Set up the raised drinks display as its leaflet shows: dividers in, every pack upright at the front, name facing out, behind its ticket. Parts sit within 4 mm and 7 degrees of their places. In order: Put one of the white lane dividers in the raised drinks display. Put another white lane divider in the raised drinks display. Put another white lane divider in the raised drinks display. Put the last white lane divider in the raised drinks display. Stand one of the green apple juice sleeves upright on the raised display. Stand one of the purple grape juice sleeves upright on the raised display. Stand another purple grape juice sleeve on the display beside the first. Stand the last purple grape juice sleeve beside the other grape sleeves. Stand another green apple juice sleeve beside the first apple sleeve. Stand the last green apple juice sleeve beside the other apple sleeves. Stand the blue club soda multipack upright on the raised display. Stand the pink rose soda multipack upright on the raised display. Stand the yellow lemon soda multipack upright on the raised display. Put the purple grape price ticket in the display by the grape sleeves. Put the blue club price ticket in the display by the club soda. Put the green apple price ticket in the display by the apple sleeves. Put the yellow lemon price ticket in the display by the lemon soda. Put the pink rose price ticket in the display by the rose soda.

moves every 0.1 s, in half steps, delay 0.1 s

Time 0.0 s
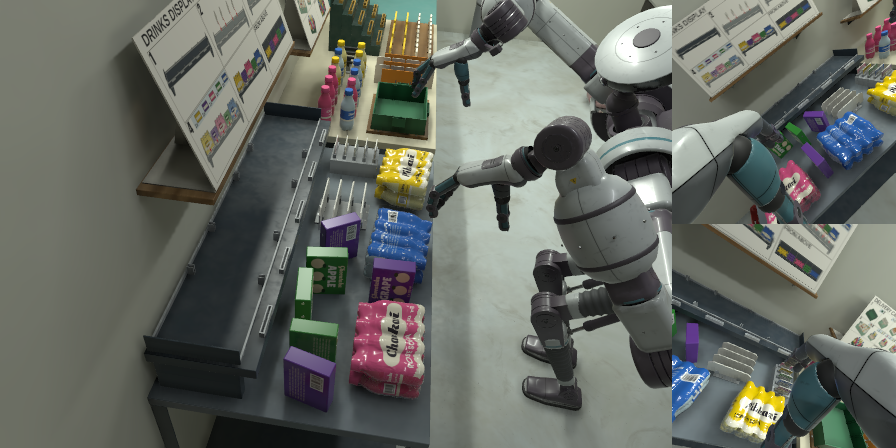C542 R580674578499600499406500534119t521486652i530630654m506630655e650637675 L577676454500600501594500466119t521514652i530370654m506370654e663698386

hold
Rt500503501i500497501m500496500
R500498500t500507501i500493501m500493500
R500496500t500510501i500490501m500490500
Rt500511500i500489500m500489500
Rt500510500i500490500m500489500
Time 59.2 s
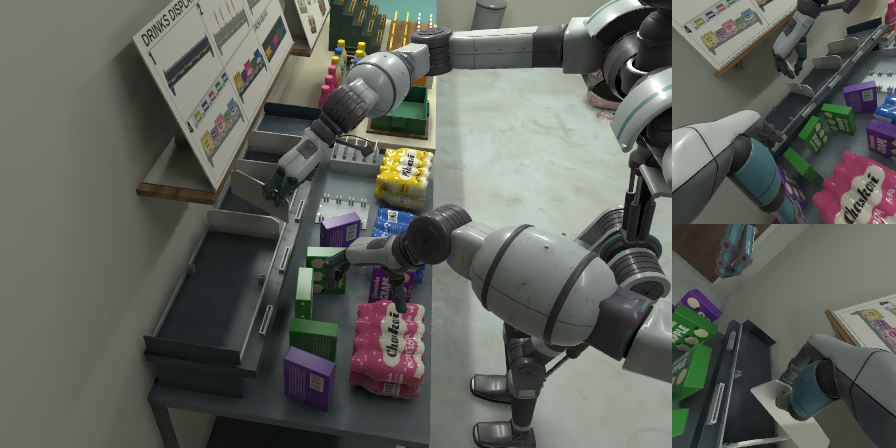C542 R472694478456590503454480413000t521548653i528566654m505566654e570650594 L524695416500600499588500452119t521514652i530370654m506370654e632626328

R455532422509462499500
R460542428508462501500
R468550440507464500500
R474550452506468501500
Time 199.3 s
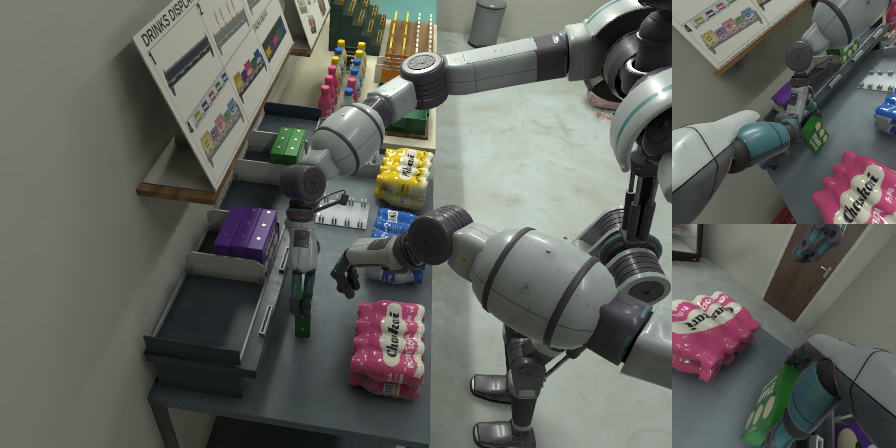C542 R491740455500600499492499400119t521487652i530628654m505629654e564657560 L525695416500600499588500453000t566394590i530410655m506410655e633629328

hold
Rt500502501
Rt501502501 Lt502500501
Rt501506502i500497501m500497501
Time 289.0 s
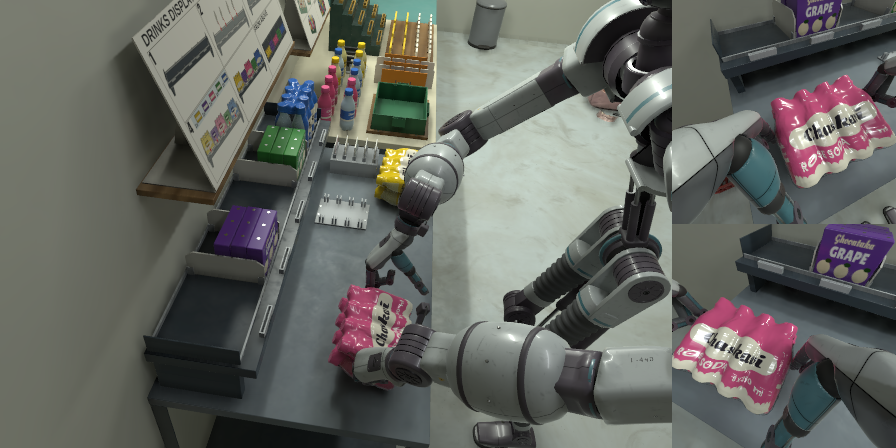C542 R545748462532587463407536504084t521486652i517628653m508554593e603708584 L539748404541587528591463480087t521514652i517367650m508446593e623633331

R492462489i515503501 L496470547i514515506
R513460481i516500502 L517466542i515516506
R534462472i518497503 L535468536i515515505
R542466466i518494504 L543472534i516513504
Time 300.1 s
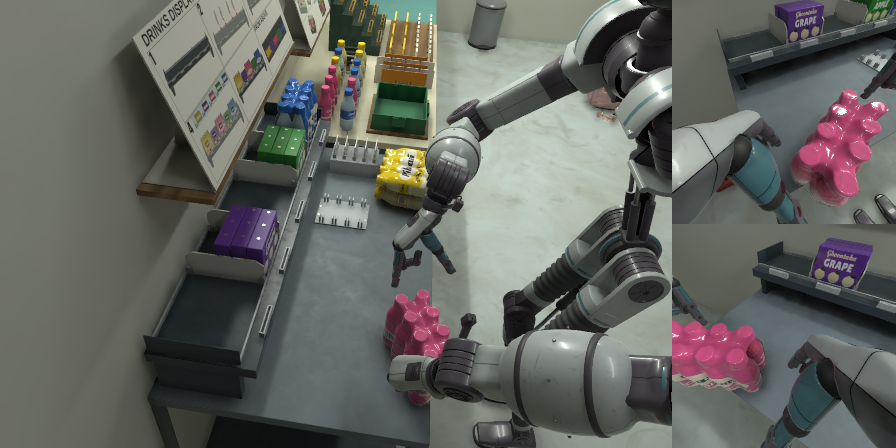C542 R563742470530588464405529491085t521487652i522629653m508554593e612708598 L558742395536588530593470478083t522514652i522376654m508446593e644622325

R479510473501488516500 L522510500494474516500
R479512473503490518500 L522510500494476516500
R479510473503490518500 L522510500494476516500e530498498
R479510473501490516500 L520510501496478515500
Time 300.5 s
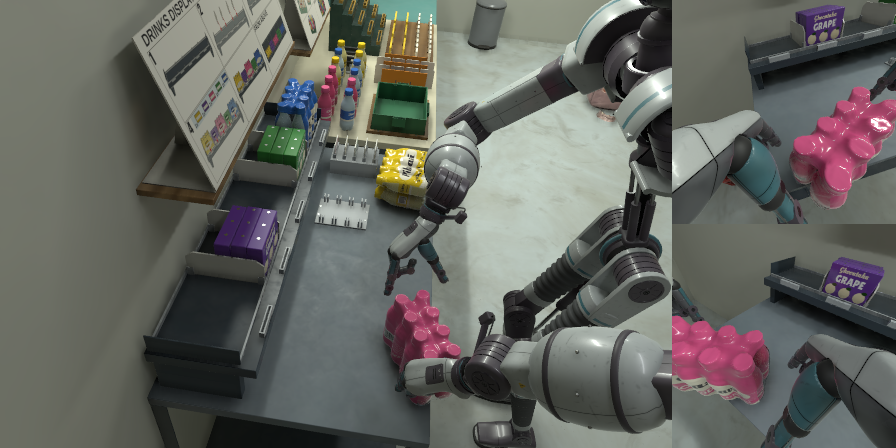C542 R558744464522592468403518484085t521487652i522629653m508554593e609708594 L562745395520593531598480497083t522514652i522376654m508446593e651619325

R479510473501490516500 L517510500496478515500
R480512475501490516500e485498486 L520512501495478513500
R482510474501490516500 L518510502493476515500
R484508470503490515500 L520510501494476516500
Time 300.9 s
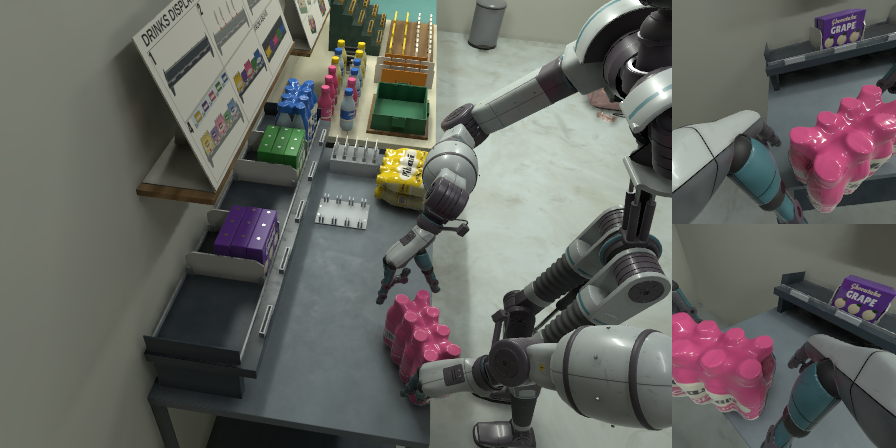C542 R553746458514595471403507476085t521487652i522629653m508554593e606707590 L565747395506595530599490514083t522514652i522376655m508446593e656620324

R488510465502492513500 L519510506494476516500
R492506464501494512500 L513510515496478515500
R500504466500496507500 L502506528498484511500e466512504
R503502469 L494502536499492506500e456508504
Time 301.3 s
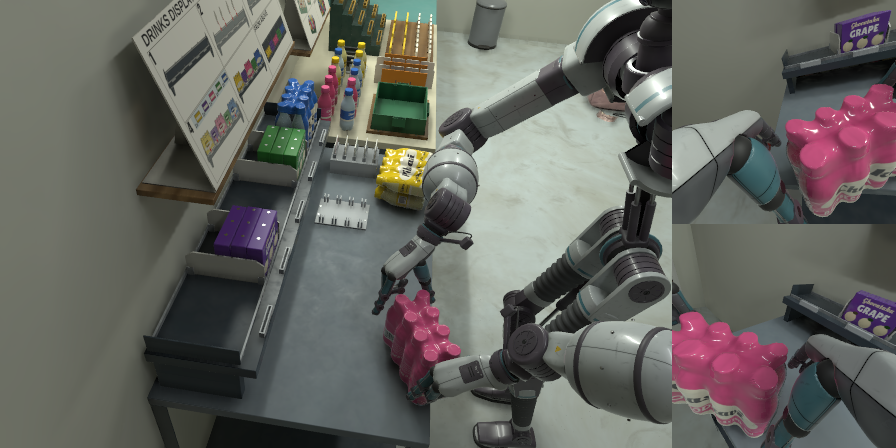C542 R551748451508596473404500471085t521487652i522629653m508554593e604709584 L568749398492596527596500529083t522514652i522376655m508446593e655623324

R504502475 L492502535
R504502488 L494502519
hold
hold
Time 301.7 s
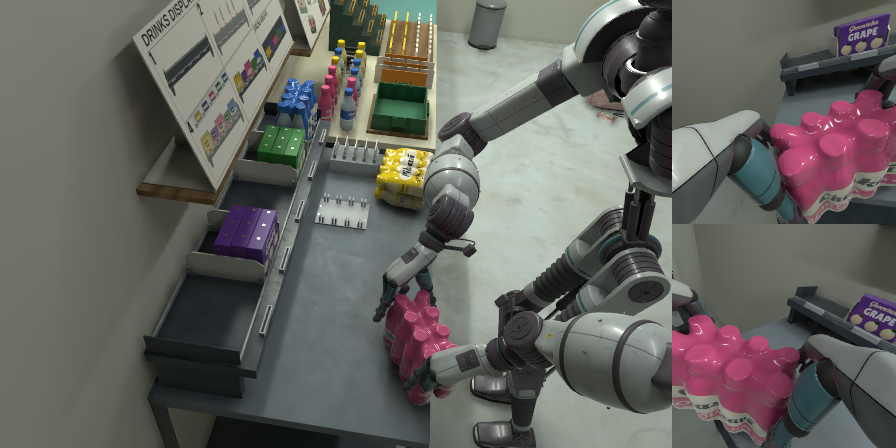C542 R552748448507596473404499471085t521487652i522629653m508554593e604710581 L566749402491596527595501530083t522514652i522376655m508446593e650624325

hold
R500500500 L500500500
hold
L498502501
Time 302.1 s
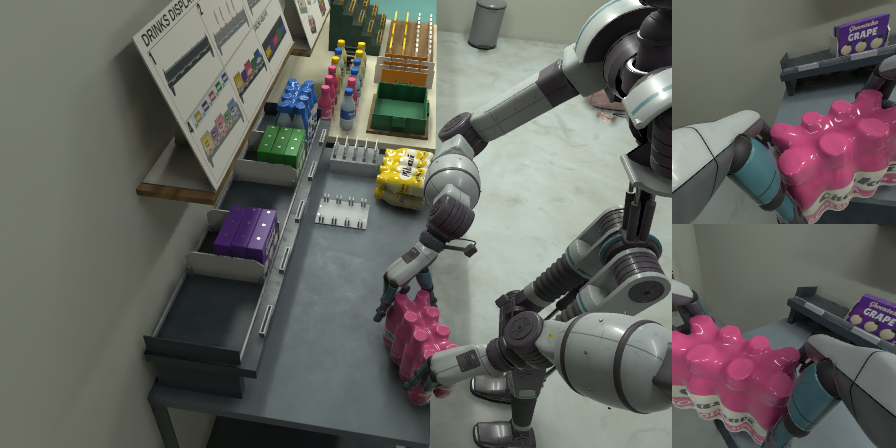C542 R552748448507596473404499471085t521487652i522629653m508554593e604710581 L567749402491596527595501530083t522514652i522376655m508446593e650624325

hold
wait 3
Rt500507501i499497501 Lt499495501i499503500
Rt500509501i499495501 Lt499493501i499505500
Rt500508501 Lt500495502
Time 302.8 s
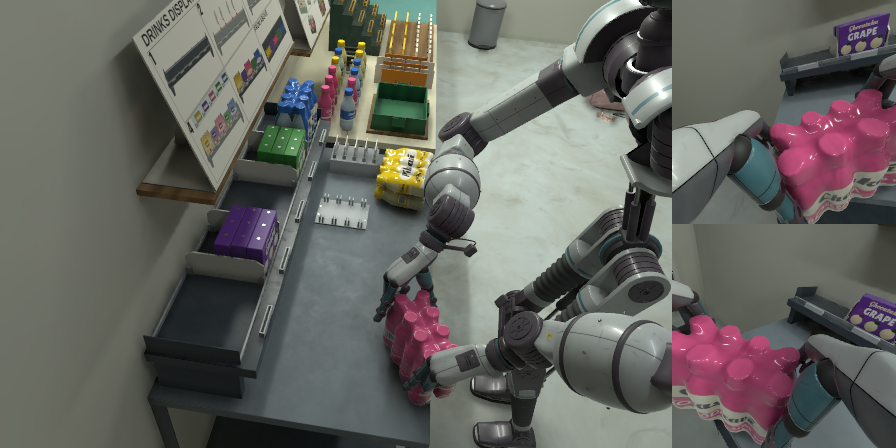C542 R552748448507596473404499471081t521490653i521628653m508554593e604710581 L566749402491596527595501530080t521513652i522380656m508446593e649624325

Rt500506500i500497501 Lt501498501i500499499
Rt500505500i500495500 Lt500493503
Rt500505500i500493501 Lt500480504i501511501m500500497
Rt500500501 L500500500t500465504i502526501m500501496
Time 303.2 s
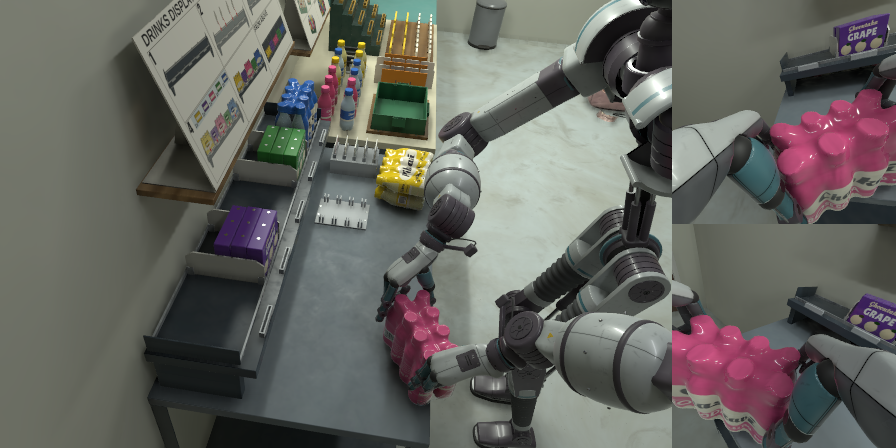C542 R552748448507596473404499471070t521497653i521621655m508554593e604710581 L566749402491596527595501530074t521510653i522386657m508446593e650624325

Ri500496500 Lt501459503i502532500
Ri500496500 Li502531500m500500496
Rt500499500 Lt502463502i503530499m500500496
Rt500498500i500496500 Li503528499m500500496
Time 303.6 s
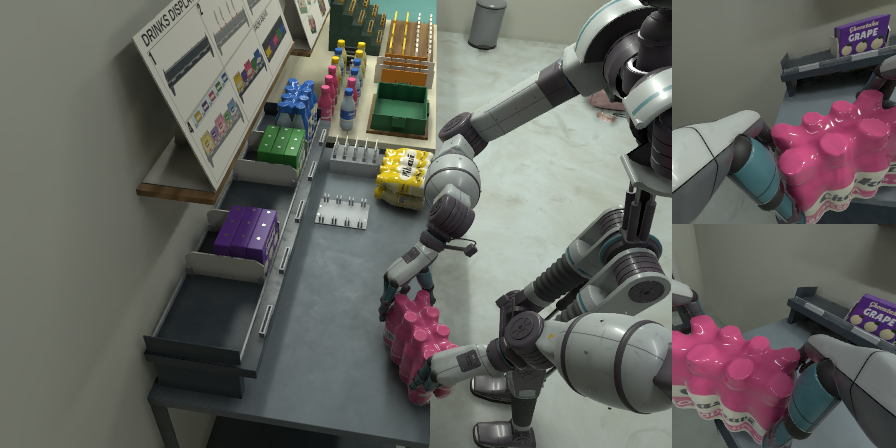C542 R552748448507596473404499471069t521496654i521615655m508554593e604710581 L566749402490596527595501530066t520505654i521392658m508446588e650624325

Rt501511501i501489501m500500499 Lt502461502m500500496
Rt501527502i502475501m500500496
Rt502540500i504461498 Lt503465502i502527499m500500496
Rm500500496
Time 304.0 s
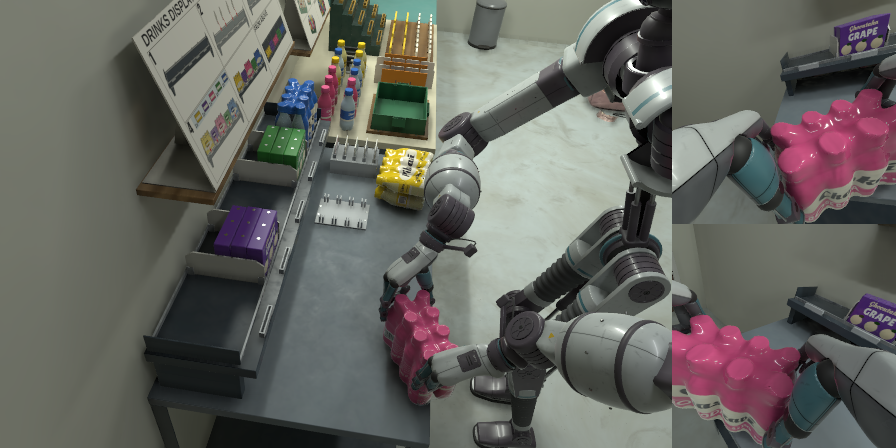C542 R552748448507596473404499472065t521499654i521613655m508555590e604710581 L567749402491596527595500530062t519502655i522393658m509446583e650624325

Rt502538499i504462497m500500496 Lm500499497
Rm500500496
Rt502538499m500500496
Ri504462497m500500496 Lm500499499
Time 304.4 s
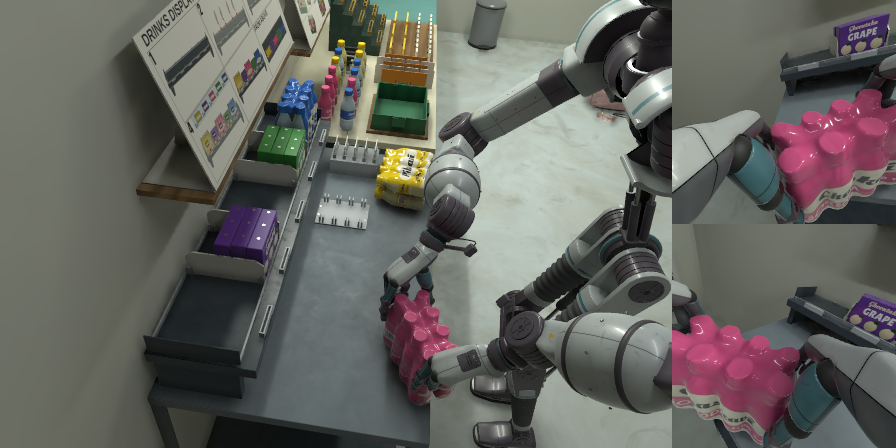C542 R552748448507596473404499472064t521499654i521612655m508555585e604710581 L567749402491596527595501530063t519502655i521393657m509445580e650624325

R501500494 L495502506
R502500486m500500496 L492502513
R507500478 L489502522
R509500472500498500500e492500479 L487502531t504464502i504527500
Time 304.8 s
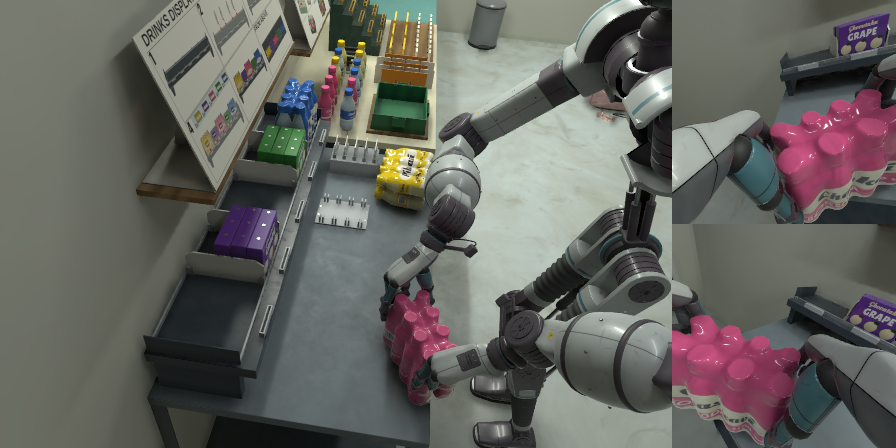C542 R552748447507596473404499472064t518499654i519612655m508555581e604710580 L567749403491596527595500530063t517502654i519393657m508445579e649624325

R510492469m500501498e490498478 L487494534
R512476468e486496480 L486478532
R511454470e481490484 L487456531
R512426475e474480487 L491432533
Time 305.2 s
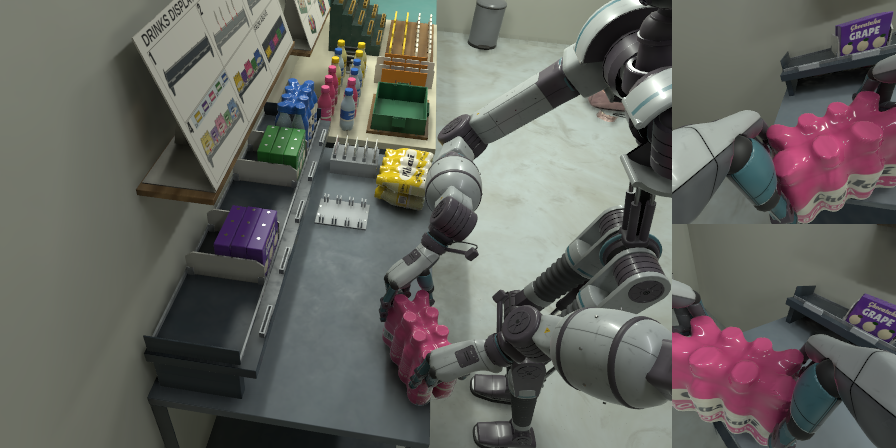C542 R552747446507597475403500475064t513500653i519614655m508556579e602709578 L565747404491596526595500532063t508500653i519389657m508445579e650624325

R509416489496494501500e472474498 L488424545501508502500
R499426516496496501500e478472518 L470430569501512502500
R481440540496498501500t510538500e486472536 L450444593500516500500
R470452555497500500500e493472549 L438456607500518500500
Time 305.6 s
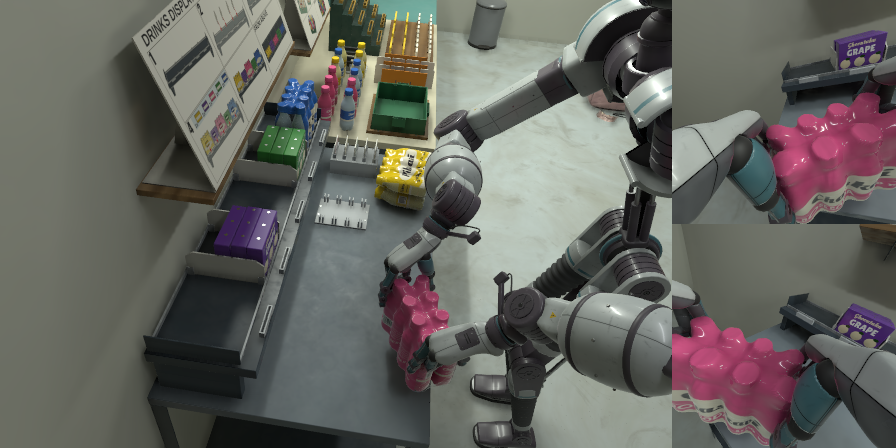C542 R549734451505597474402499478064t512500653i519614655m509556579e599704584 L562734409490596527595501530063t507500653i519389657m508445579e650623325

R468462559496500498500e497474551 L436466611500518500500
R470462558497500500500e499472552 L437466612500518500500
R472458558496502501500e501472550 L441462612500518500500
R472458558496502501500e501470550 L441460612501518502500
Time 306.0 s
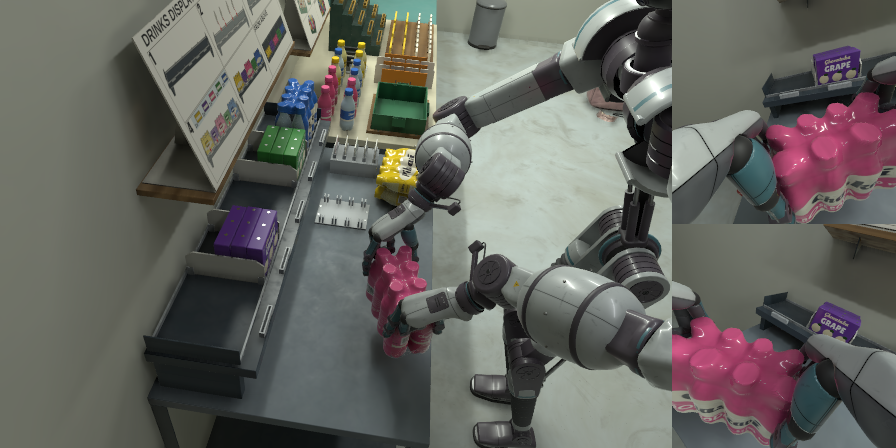C542 R539728469503596474401500486064t512500653i519614655m509556579e600699597 L549729426493596527597500523063t507500653i519389657m508445579e630628329

R470462558497500500500 L441464612500518500500
R467462557498500501500 L440464613500518500500
R467460557498500501500 L440464613501518502500
R468460556498500501500e504466544 L442464613501518502500e390502555
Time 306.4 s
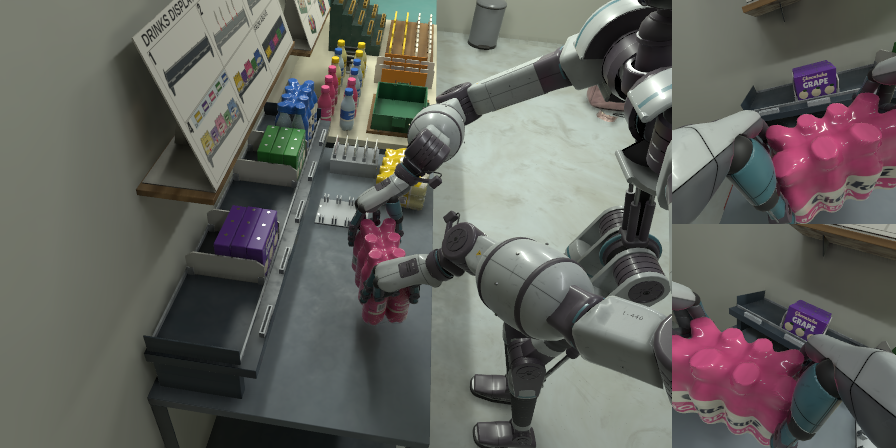C542 R530722487501596473400500494064t511500653i519614654m509556579e603694608 L536723444496596528599500515063t507500653i519389657m508445579e611631336

R468460556497500502500e503464542 L444462612500518500500
R468460556497500502500e504466541 L444460612500518500500
R467462554498500501500e504470537 L445464614500518500500
R465460554498500501500e504468534 L444462612501518502500
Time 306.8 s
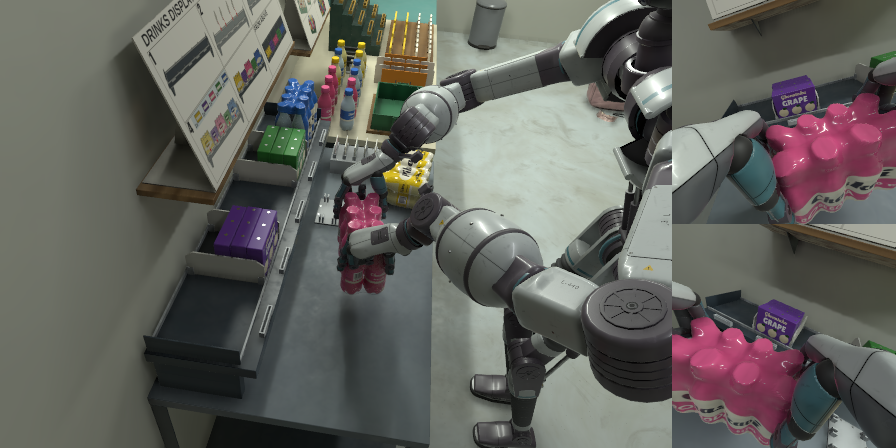C542 R522717505499596473400500502064t512500653i519614654m509556579e606688618 L524718461498596528600500506063t507500653i519389657m508445579e592630347

R465460554497502502500e505468531 L446460611500518503500
R465462554497502502500 L447462613498518501500
R465460554497500502500 L450462613500518500500
R463460552498500501500 L451462612501518502500e422482581
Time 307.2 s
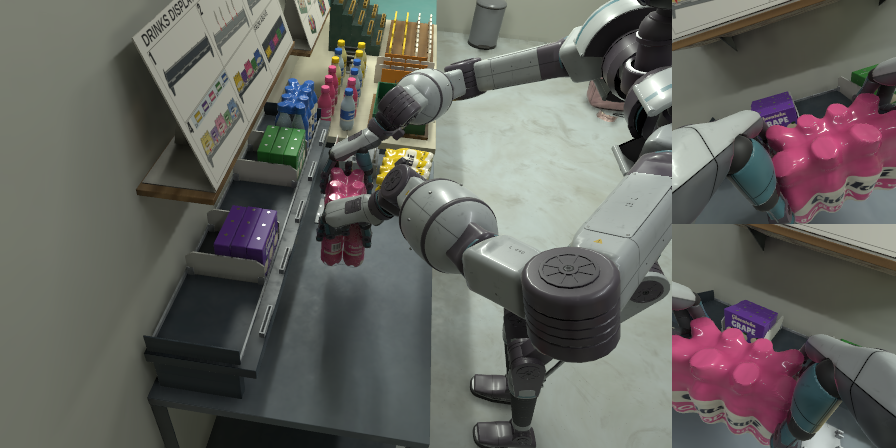C542 R512711522497596473401500511064t511500653i519614654m509556579e609682626 L511713479501596528600500498063t506500653i519388657m508445579e576629360

R466462546500500503500 L455464607501516502500
R472464537498498504500 L461466595501516502500
R478468525497496502500 L472470583501514502500
R484472511498496501500e493480507 L480472570498512501500
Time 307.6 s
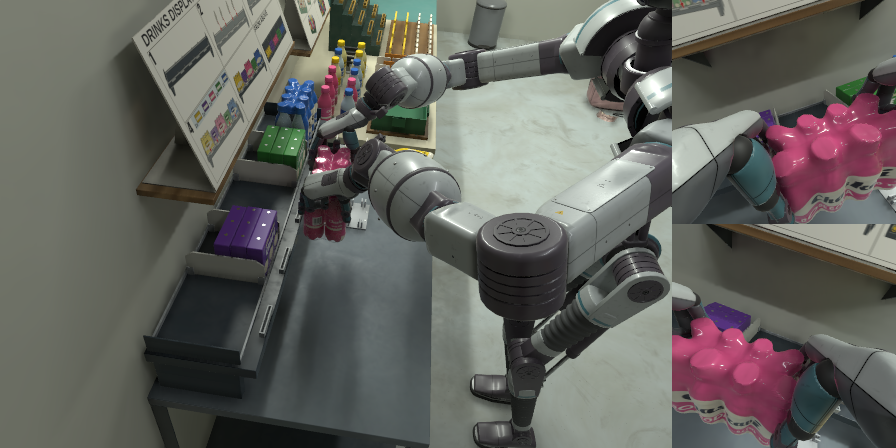C542 R505707537496596473401500517064t511500653i519614654m509556579e611677631 L500708494503596528600500491063t507500653i519388657m508445579e566627372

R489476498500494503500 L490476556
R496480483 L500482542501508502500
hold
hold
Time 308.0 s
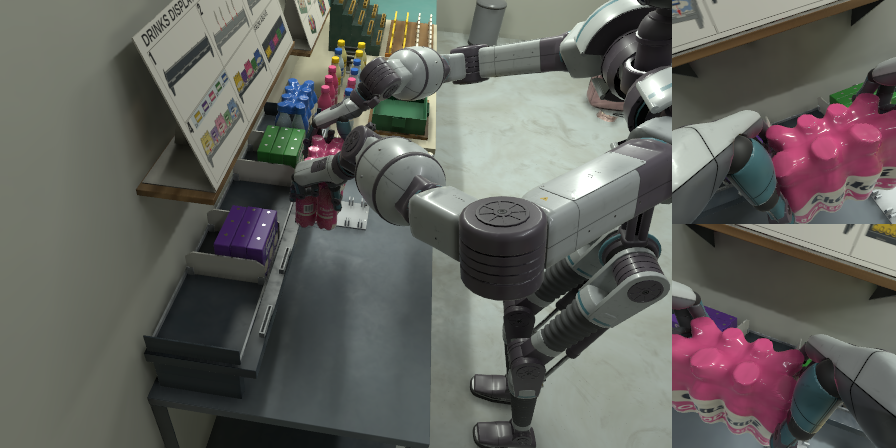C542 R502705543495596474402500519064t511500653i519614654m509556579e611676632 L496707499503596528599500489063t507500653i519388657m508445579e563626376

hold
R488488472498490504500 L496488529500506503500
R467490474498488504500 L477492530e481494528
R450490477 L458494534501506502500e475492537
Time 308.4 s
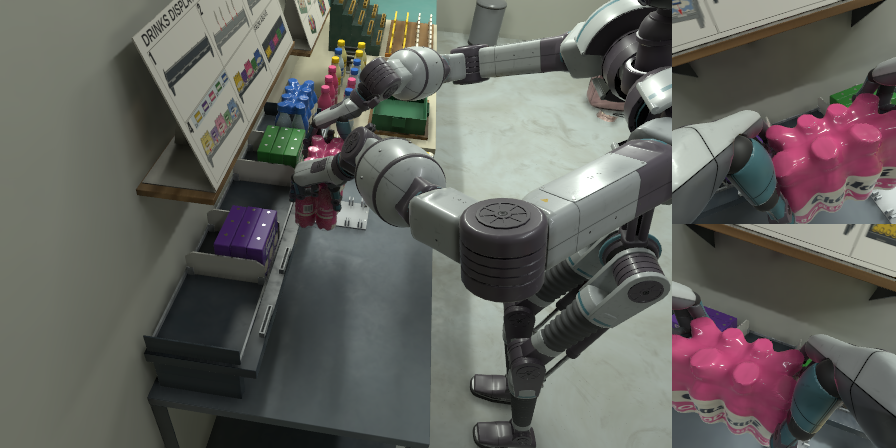C542 R500705542494596474402499519064t511500653i519614654m509556579e610676631 L495706499502596528599501489063t507500653i519388657m508445579e563626377

R439488479 L447490537e472490544
R435488480 L441488538e470492548
R433484481 L440486540e471492552
R435484480 L441486538e471494552
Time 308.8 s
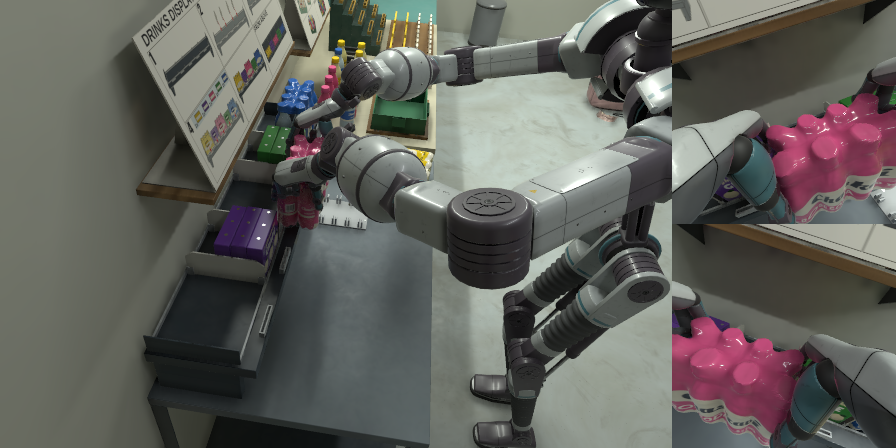C542 R486706544495596474402500518064t512500653i519614654m509556579e603674626 L481707501502596528599501489063t507500653i519388657m508445579e558625384

R433482481 L440484540e472494554
R432486479 L441488538e473498555
R435488480 L441490538e474500554
R450498477 L457502537e477506548
